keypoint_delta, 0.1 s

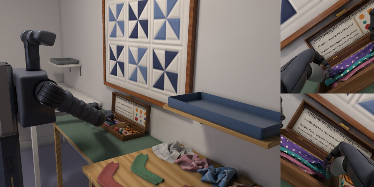R -197 645 1869, 41 79 46, 62 -61 49, 0, tips 15 39 124, 17 53 125, 7 44 65, -10 42 58, -21 41 53. L -308 641 2020, 59 79 20, -69 61 -38, 0, tips 16 -40 123, 17 -54 124, 6 -45 63, -10 -43 56, -22 -41 51. Base. Camera 705, 0 23 97, 100 -1 0

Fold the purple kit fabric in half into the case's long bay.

R496503498501500500501500500t501506498i501495498m500500500r500500500l501500500 L498504498500500500500500500t501490496i501510496m500500500r500500500l501500500 B500500500
